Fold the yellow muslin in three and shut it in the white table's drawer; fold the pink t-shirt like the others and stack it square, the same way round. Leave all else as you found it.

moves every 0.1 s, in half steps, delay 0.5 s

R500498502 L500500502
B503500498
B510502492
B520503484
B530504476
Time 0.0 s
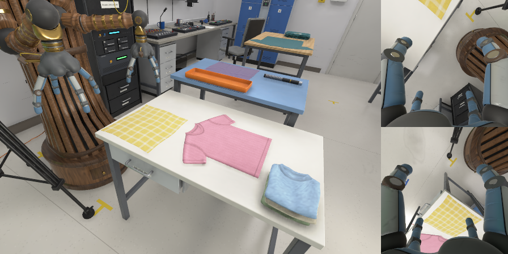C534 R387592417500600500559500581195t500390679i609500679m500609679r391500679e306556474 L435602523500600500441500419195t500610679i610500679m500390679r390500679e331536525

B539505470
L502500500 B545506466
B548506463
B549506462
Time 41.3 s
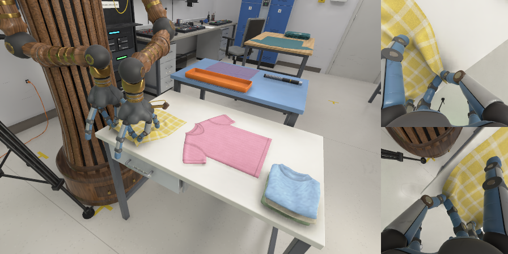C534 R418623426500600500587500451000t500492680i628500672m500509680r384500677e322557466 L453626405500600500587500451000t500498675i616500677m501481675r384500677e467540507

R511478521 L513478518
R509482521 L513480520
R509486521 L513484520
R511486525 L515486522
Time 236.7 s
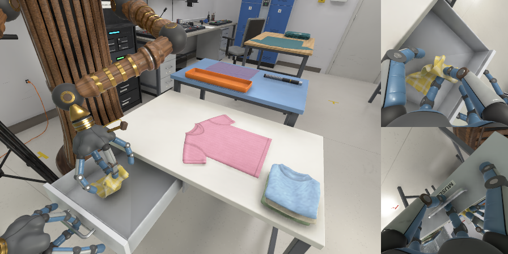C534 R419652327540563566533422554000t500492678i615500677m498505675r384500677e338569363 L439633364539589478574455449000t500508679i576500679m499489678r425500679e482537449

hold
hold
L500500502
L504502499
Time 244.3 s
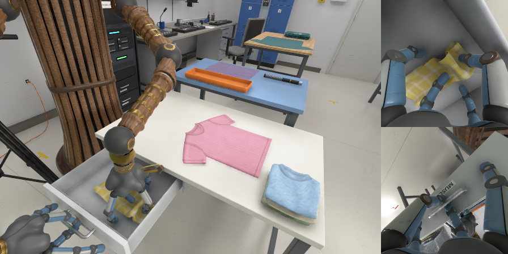C534 R419652327540563567533422554000t500492678i615500677m498505675r384500677e338569363 L454659355501600500587499450038t500560679i576500679m500502663r425500679e478555452

Lm499490504
L500500502m500490503r500500501
Lm500490503
Li499500500m500490503
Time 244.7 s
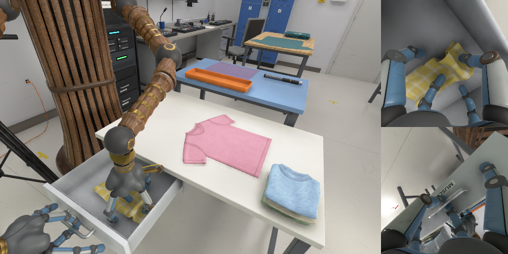C534 R419652327540563567533422554000t500492678i615500677m498505675r384500677e338569363 L454659355501600500587499450050t500560679i576500679m501490669r425500679e478555452

Lm500489503
Lm500490502
Lm500490502
Li498500499m500489502
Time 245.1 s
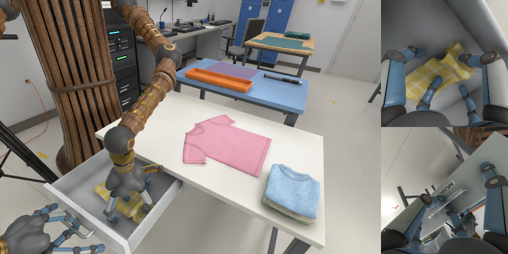C534 R419652327540563566533422554000t500492678i615500677m498505675r384500677e338569363 L454659355501600500587499450062t500560679i575500679m500478674r425500679e478556452

hold
Lm500494501r500501499
Li501500500
hold
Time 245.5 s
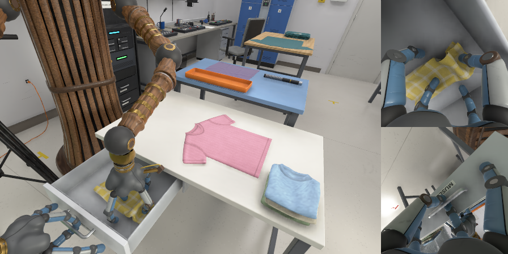C534 R419652327540563567533422554000t500492678i615500677m498505675r384500677e338569363 L454659355501600500587499450075t500560679i575500679m500466677r425500679e478556452

Lm500497501r500499500
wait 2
Lm500490501
hold
Lm500489501
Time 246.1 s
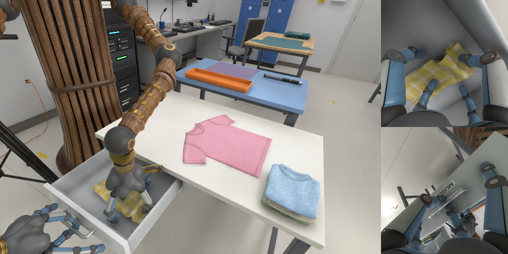C534 R419652327540563566533422554000t500492678i615500677m498505675r384500677e338569363 L454659355500600500587500450082t500560679i574500678m500458678r425500678e478556452

Lm500489501
Lm500489501
Lm500489500
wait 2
Lm500497501
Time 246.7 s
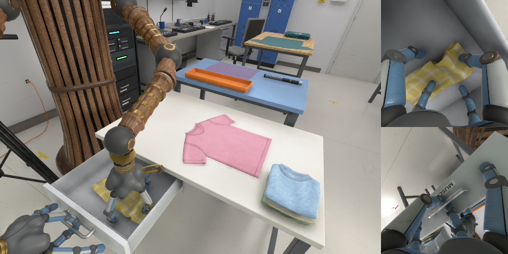C534 R419652327540563567533422554000t500492678i615500677m498505675r384500677e338569363 L454659355500600500587500450089t500560679i574500678m500451678r425500678e478556452

hold
hold
L501500504
L499496504
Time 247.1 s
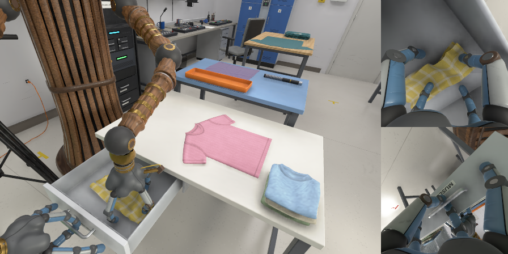C534 R419652327540563567533422554000t500492678i615500677m498505675r384500677e338569363 L454659355500600500587500450099t500560679i574500678m500441678r425500678e478556452

L498490502
L498484502
L501476504
L501470504
L500462502e506480497
L498454502e508474499
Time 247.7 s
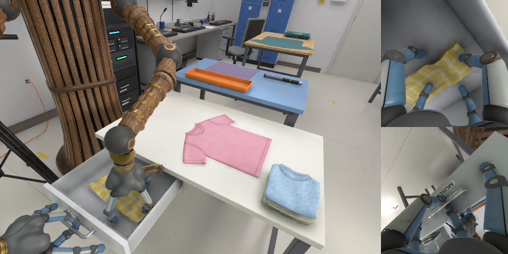C534 R419652327540563567533422554000t500492678i615500677m498505675r384500677e338569363 L454659355500600500587500450102t500560679i574500678m500439679r426500678e478555452

L498444502e508472497
L499438504
L498434502
L498434502
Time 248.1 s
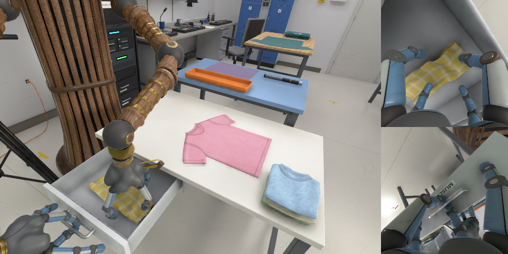C534 R419652327540563567533422554000t500492678i615500677m498505675r384500677e338569363 L454654355501600500587499450102t500560679i574500678m500438679r426500678e480553453

L500432502
L499436504e506468497
L501440504500498500500e506466497
L501446504500496502500
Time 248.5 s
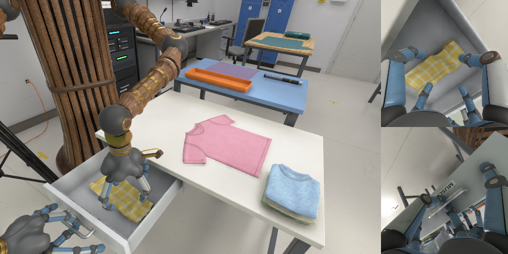C534 R419652327540563567532422554000t500492678i615500677m498505675r384500677e338569363 L453641356501600500587499450102t500560679i574500678m500438679r426500678e484547453

L507448507500492502500
L512452516500486500500
L521452523500484500500
L528454528502484500500
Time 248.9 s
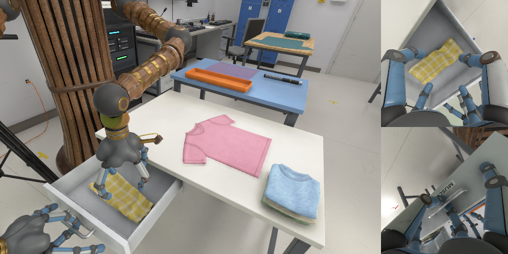C534 R419652327540563567532422554000t500492678i615500677m498505675r384500677e338569363 L453627356501600500587499451102t500560679i574500678m500438679r426500678e487539454

L533458534502484502500e528476525
L535462538500484502500
L535470538500484500500
L535478538502484500500
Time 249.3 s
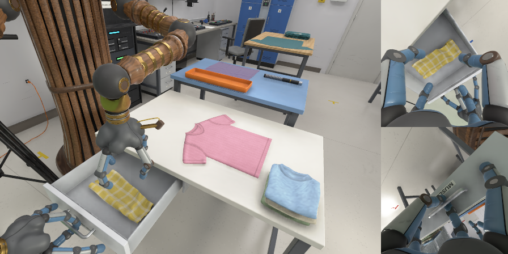C534 R419652327540563567532422554000t500492678i615500677m498505675r384500677e338569363 L455616358501600499591499458102t500560679i574500678m500438679r426500678e490534456

L535482538502480500500
L535488538500476502500
L537490537500474502500e525498533
L540490539502474500500e522492531
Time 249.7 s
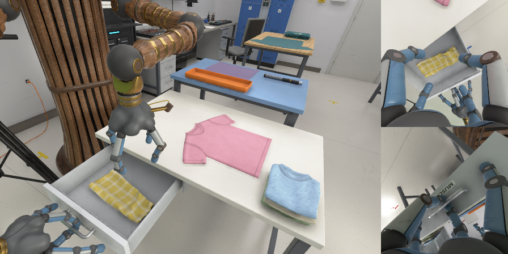C534 R419652327540563567532422554000t500492678i615500677m498505675r384500677e338569363 L462607365500600499595499470102t500560679i574500678m500438679r426500678e498529463

L540490541502474500500
L540492543500474500500
L542492545500474500500
L545492546500474500500e524500543
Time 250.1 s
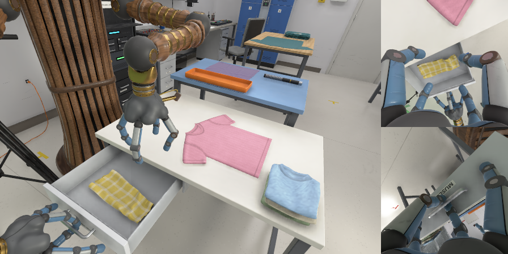C534 R419652327540563567532422554000t500492678i615500677m498505675r384500677e338569363 L470604373500600499599500486102t500560679i574500678m500438679r426500678e505528471

L547494548500474502500e525498547
L547494550500474502500
L549494550502474500500
L549494552502474500500
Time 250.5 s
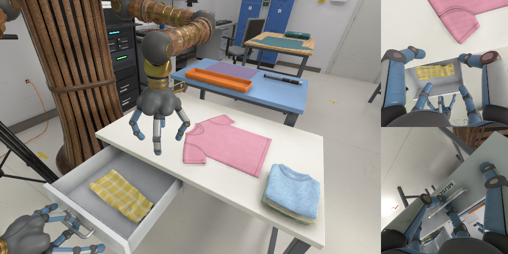C534 R419652327540563567532422554000t500492678i615500677m498505675r384500677e338569363 L479602382501600499600499507102t500560679i574500678m500438679r426500678e511527481

L549496552500474500500e519498552
L549496552500476500500
L547496548500478500500
L542498545502480500500
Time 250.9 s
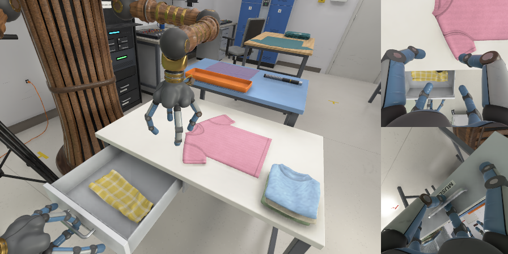C534 R419652328540563566532422554000t500492678i615500677m498505675r384500677e338569363 L490601392500600499596500527102t500560679i574500678m500438679r426500678e517526493

L538498539502482500500
L531498532500486500500e505502524
L519498524500490500500e504496518
Re517498504 L510498515
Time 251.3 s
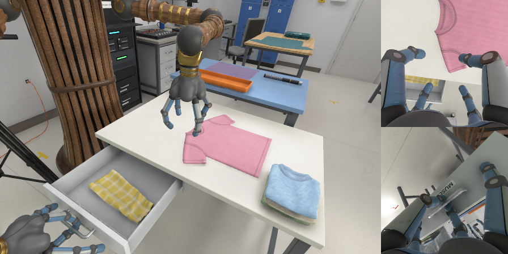C534 R419652328540563566533422554000t500492678i615500677m498505675r384500677e338569363 L501600404500600499589500546102t500560679i574500678m500438679r426500678e522526505

L505498507500498500500
hold
R499496504
hold
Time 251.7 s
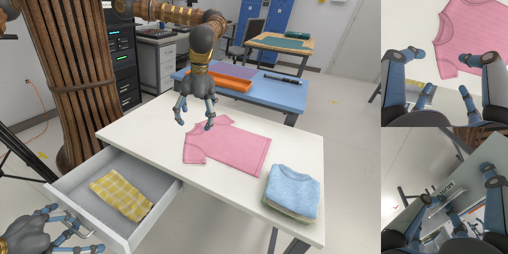C534 R419652328540563566533422554000t500492678i615500677m498505675r384500677e338569363 L509600411500600499583500556102t500560679i574500678m500438679r426500678e524527515

hold
hold
L498498500
hold
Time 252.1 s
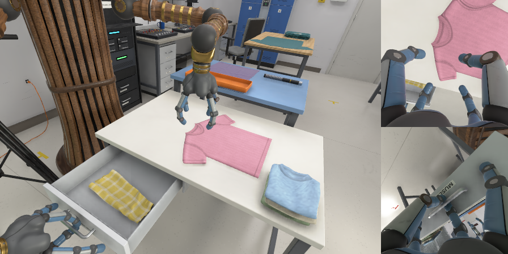C534 R419652328540563567533422554000t500492678i615500677m498505675r384500677e338569364 L510600413500600499582500558102t500560679i574500678m500438679r426500678e524526517

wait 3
R501496506
R504496512
R504496516502500500500
R504496516
R507496519502500498500
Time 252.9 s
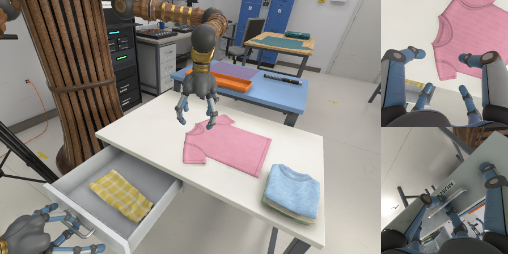C534 R419652328540563566533422554000t500492678i615500677m498505675r384500677e338569364 L510600412500600499582500558102t500560679i574500678m500438679r426500678e524526517

R509496523504500497500
R511496525504500497500
R514496528504500497500
R514496528504500497500t500518487i493500503m502477483r507500503
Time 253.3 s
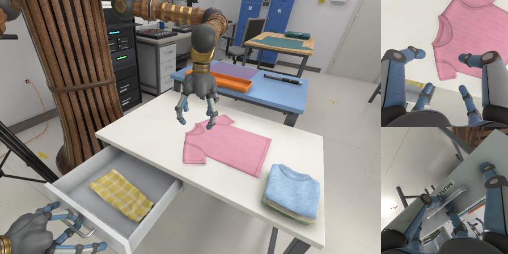C534 R420652329540562567533422553000t500492678i615500677m498505675r384500677e337570364 L510600412500600499582500558102t500560679i574500678m500438679r426500678e524526517

R514496528504498497500t500512492i491500504m502486490r509500504
R514496530504498497500t500505496i491500503m502495496r509500503
R516498532505500495500t500500499i494501502m501504501
R516498532505500495500t500500499i506501497r493500497
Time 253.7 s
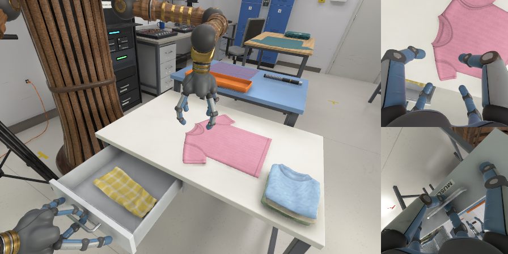C534 R422652334541560569531420551000t500492678i615500677m498505675r384500677e336572365 L510600412500600499582500558102t500560679i574500678m500438679r426500678e524526517

R514498532504500497500t500500499i513501494r484500493e505508505
R514500532504500497500t500505497i518501492m501495497r481500491e503508506
R514500532506500497500t500515491i513501493m501482488r486500493e509512509
R517500534506500497500t500524484i504500498m501471478r495500498e511512509
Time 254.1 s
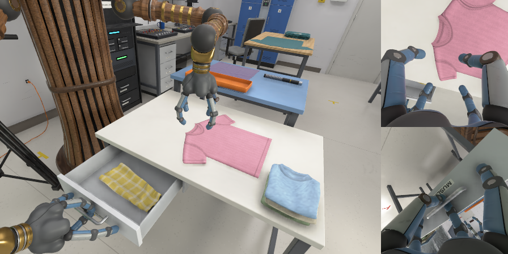C534 R426652340541557571529418549000t500491678i609499680m499506675r393500681e334575366 L510600412500600499582500558102t500560679i574500678m500438679r426500678e524526517

R516498532505500495500t500523484i496500502m501472478r504500502
R516498530505500495500t500523484i493500504m501472478r507500504
R516498532506500497500i493500504r506500503
R516498532506498497500i495500503r505500503
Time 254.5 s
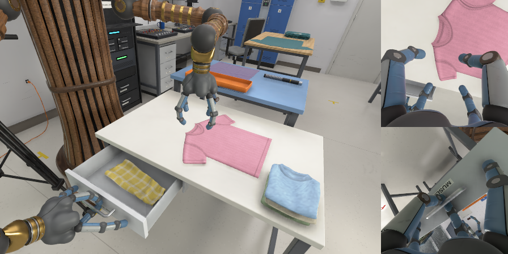C534 R429652347542553573527415546000t500491677i623500673m499506675r377500673e333577367 L510600412500600499582500558102t500560679i574500678m500438679r426500678e524526517

R514498530505498495500i496500502r504500502
R514498530505500495500t500524484m502471478r503500501
R514498530506500497500
R514498532506500497500r501500500
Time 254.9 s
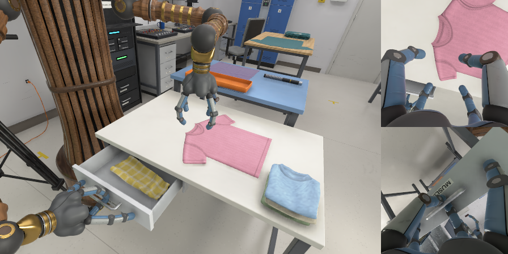C534 R433652353543549576524413543000t500492677i621500675m499504674r379500675e333580369 L510600412500600499582500558102t500560679i574500678m500438679r426500678e524526516

R516500530506500497500
R514500530505500495500i499500500e513506506
R514498530507500495500
R514498528508502497500
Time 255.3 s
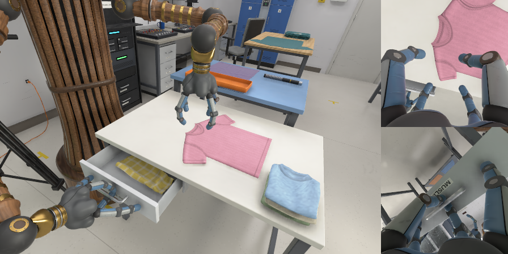C534 R437652360544545578522411539000t500492678i617500677m498504675r384500677e333583371 L510600412500600499582500558102t500560679i574500678m500438679r426500678e524526516

R516500528506502497500t500524483
R514498528505500495500
R514498530507500495500
R514500530508500497500t500521485i496500502m501475480r504500502
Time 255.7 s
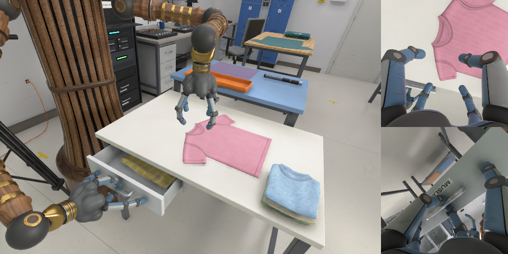C534 R440652366545540580519408535000t500492678i616500677m499504675r384500677e334586373 L510600412500600499582500558102t500560679i574500678m500438679r426500678e524526516

R514500528506500497500t500515489i491501504m501483487r509500504
R514498526505500495500t500509494m501491494
R512500527505500495500t500502498i491500503m501500499r509500503
R511500525506500497500t500499499i500500499m501504501r500500499
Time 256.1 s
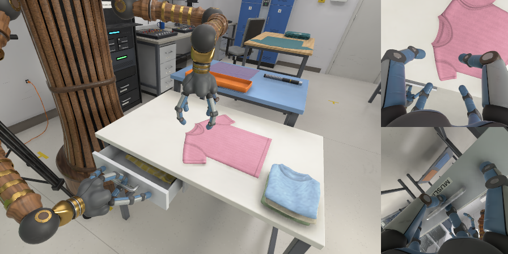C534 R444652372546535582517406530000t500492678i616500677m499504675r384500677e335589376 L510600412500600499582500558102t500560679i574500678m500438679r426500678e524526516

R511498523t500499499i511500495m501504501r489500495e509500505
R511498523i517500493r483500493
R509498519t500504498i517500492m501496498r483500492
R509498519502500498500t500514492i511500494m501483489r489500494
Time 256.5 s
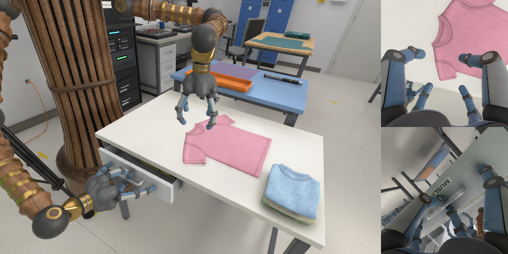C534 R447652378547529583514404526000t500491678i610500680m499505675r391500680e337592379 L510600413500600499582500558102t500560679i574500678m500438679r426500678e524526516

R506498517t500522485i502500499m501472478r498500499
R504500516t500516489i491500504m500480485r509500504
R504498512t500509494i491500505m501488492r509500505
R503498510t500517488i491500504m501478483r509500504
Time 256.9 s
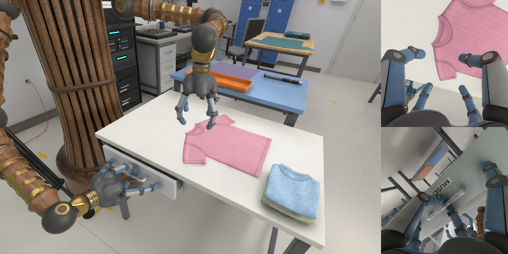C534 R450652383547527584513404524000t500490677i621500675m499507675r379500675e338593380 L510600412500600499582500558102t500560679i574500678m500438679r426500678e524526516

Rt500521485i494500503m501473479r506500503
R501498504t500522485
Ri498500501r502500501
Rt500522485m501472479
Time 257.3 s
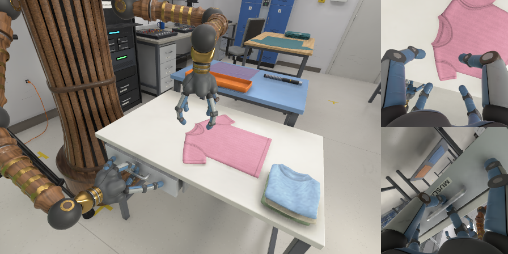C534 R451652386547526584513404523000t500492676i622500674m499505674r379500674e338594381 L510600413500600499582500558102t500560679i574500678m500438679r426500678e524526516

hold
Rt500522485
Rm501471478
R499498504t500523484r500501500
R501498506t500520486i496500502m501475481r504501502
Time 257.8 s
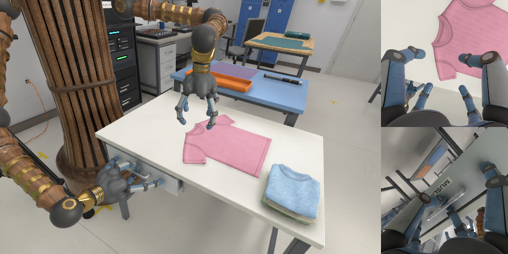C534 R452652387547526584513404523000t500492677i616500677m499505674r384499677e338595382 L510600413500600499582500558102t500560679i574500678m500438679r426500678e524526516

R503498508t500514490i491500504m501483487r509500504
R503498510t500508495i491500503m501491494
R503498510t500501498i491500503m501500499r509500503
R503498510t500498500i501500500m501504502r500501500
R503498510i512501495r489500495
R501498510i517501493m500503501r483500493
R501498510t500509494i517501492m500490493r483500492
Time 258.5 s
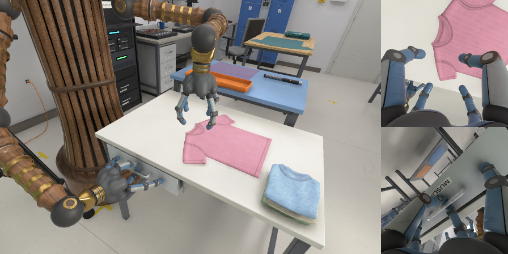C534 R452652387547526584513404523000t500492677i613500678m499505675r387500678e338595382 L510600413500600499582500558102t500560679i574500678m500438679r426500678e524526516

R501500510t500519488i509500495m500478484r491500495
Rt500520486i497500501m500476481r503500501
Ri492500504r508500504
Rt500521485i491500504m500473479r509500504
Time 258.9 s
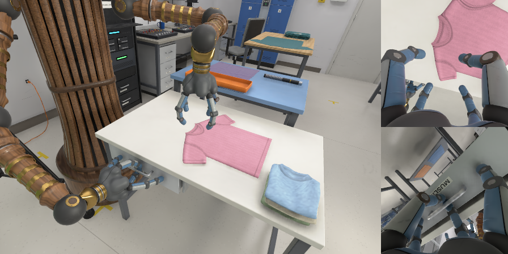C534 R453652389547526584513404523000t500489678i611499679m500507676r389500679e338596383 L510600412500600499582500558102t500560679i574500678m500438679r426500678e524526516

Rt500522486i493500503r507500503
Rt500521486i496500502m500473480r503500502
Rt500510492i504500498m500486489r496500498
Rt500488500i513500494m500510500r482500490
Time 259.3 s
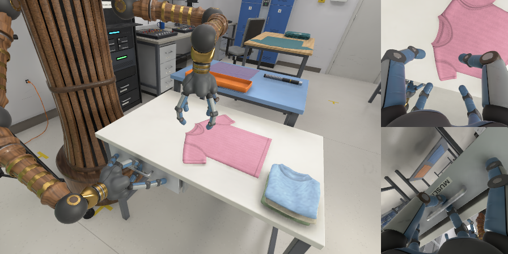C534 R454652390547526584513404523000t500492676i625500672m500505673r375500672e337596383 L510600412500600499582500558102t500560679i574500678m500438679r426500678e524526516

Rt500472505i519500489m500525504r475500484
Rt500477504i516500490m500528506r479500486
Rt500484502i515500489m501531509r487500490
Rt500496499i512500491m501531509r493500495
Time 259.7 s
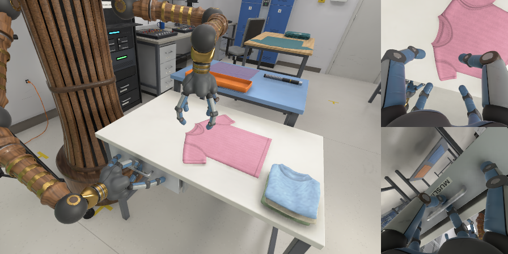C534 R454652390547526584513404523000t500492676i617500676m500505674r383500677e337596383 L510600412500600499582500558102t500560679i574500678m500438679r426500678e524526516

Rm501532509
R503490508500500500500m501534509
Ri502500498m501536510
R503488510m500538510
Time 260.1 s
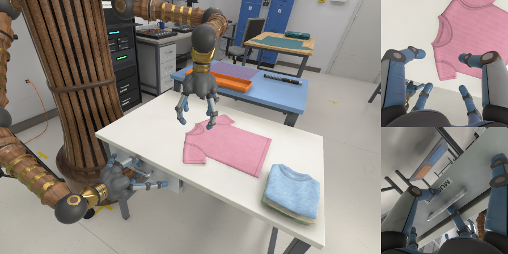C534 R454653390547526584513404523028t500468680i636500665m500515672r359500661e338596383 L510600412500600499582500558102t500560679i574500678m500438679r426500678e524526517

R503488510m500540510
R503488508i503500497m500543510
R503486508m501544510
R503486506m501546510
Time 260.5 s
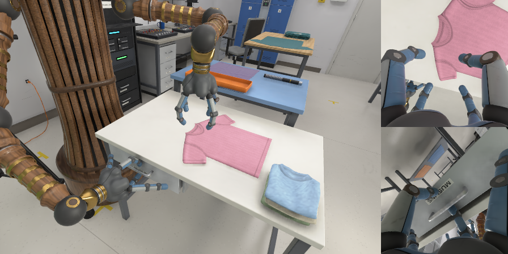C534 R453653389548526584513403522036t500465679i644500659m500521673r355500658e338596383 L510600412500600500582500558102t500560679i574500678m500438679r426500678e524525516

R501486506m501547509
R503492510m500542507
R503490508m501540507
R501488506m501539506
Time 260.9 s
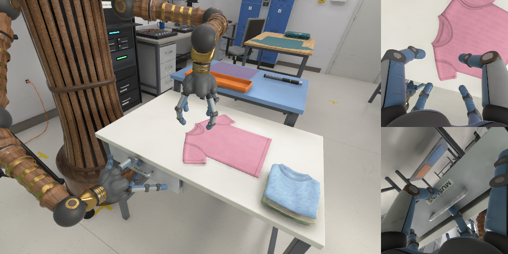C534 R453653389548525584513403522040t500465679i644500660m500524674r355500658e338596383 L510600412500600500582500558102t500560679i574500678m500438679r426500678e524525517

R500488502 L498498502
R498488498m501535505e507488489
R495488491e506486487
R489488481m500529505e509486489
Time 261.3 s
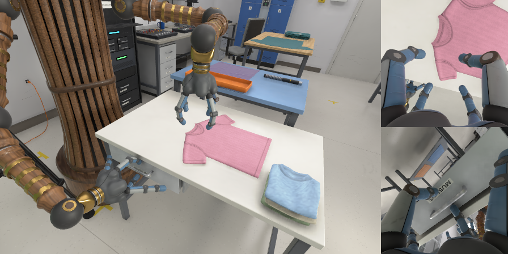C534 R452653387548525584513403521051t500465679i644500660m500536678r355500658e338596383 L509600412500600500582500558102t500560679i574500678m500438679r426500678e524525517

R484486474m500523503e511484488
R482488470m500516502e511484488
R482494472m500495499e513486490
R485496476m499475496e513488492
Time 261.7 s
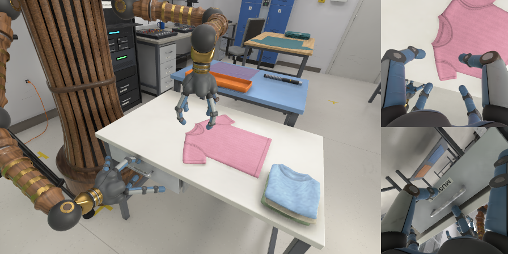C534 R451653385548525584513403522059t500465679i644500660m500543681r355500658e338595382 L510600412500600499582500558102t500560679i574500678m500438679r426500678e524525517

R490494487m499473495e512490496
Rm500480496e510494499
Rm500490497
hold
